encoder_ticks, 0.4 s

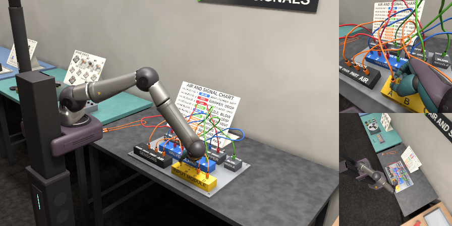R joints 60 70 -6 70 -124 -74 89, 402 -342 893, -8 61 -79, 99 13 0, 1, tips 15 36 124, 16 60 125, 7 45 63, -11 43 56, -22 42 50. Torso joints 785. Base. Camera -658 -1202 1726, 68 61 -40, 67 -74 2
2730,2850,1980,2848,635,1205,3060,1,15,36,124,16,60,125,7,45,63,-11,43,56,-22,42,50,785,0,0,2048

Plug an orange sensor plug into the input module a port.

2729,2862,1980,2842,638,1207,3057,0,16,50,119,18,45,120,7,45,63,-10,43,56,-22,42,50,785,0,0,2048
